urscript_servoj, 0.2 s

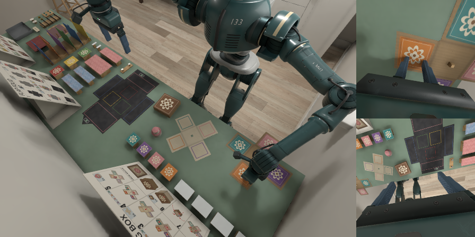R joints 139 29 -124 71 -49 99 -148, 499 -223 1219, 0 0 -100, 0 -100 0, 110. L joints 89 66 -110 84 -89 69 -76, 468 435 837, 0 0 -100, -100 7 0, 34. Torso joints 388. Base. Camera 753 365 1643, -32 -38 -87, -67 74 -8
servoj([2.4286, 0.5096, -2.1670, 1.2336, -0.8601, 1.7309, -2.5861]) # right
rq_move(0) # right
servoj([1.5463, 1.1445, -1.9171, 1.4663, -1.5449, 1.2004, -1.3261]) # left
rq_move(175) # left
set_torso([0.388])
set_base([0.000, 0.000, 0.0000])

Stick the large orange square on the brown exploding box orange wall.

servoj([2.4274, 0.5078, -2.1670, 1.2316, -0.8600, 1.7312, -2.5864]) # right
servoj([1.5322, 1.1372, -1.9193, 1.4561, -1.5468, 1.1863, -1.3271]) # left
set_base([0.000, 0.000, 0.0002])
